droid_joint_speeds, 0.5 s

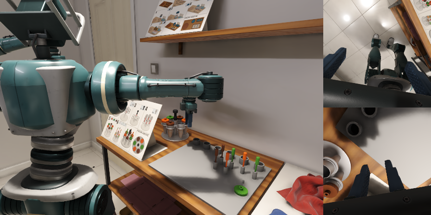R joints 71 93 -78 105 -91 84 -92, 350 -495 162, 0 0 -100, -97 -24 0, 30. L joints 123 49 -86 122 125 -102 78, 309 170 389, 0 0 -100, 0 -100 0, 110. Torso joints 466. Base. Camera -552 -432 511, 96 8 -28, 8 -100 -1

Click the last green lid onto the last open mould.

[0.12, 0.62, -0.31, 0.08, 0.09, -0.18, -0.42, 0.73, -0.01, 0.00, -0.01, 0.01, -0.01, 0.01, 0.00, 0.00, 0.007, 0.000, 0.000, 0.000]
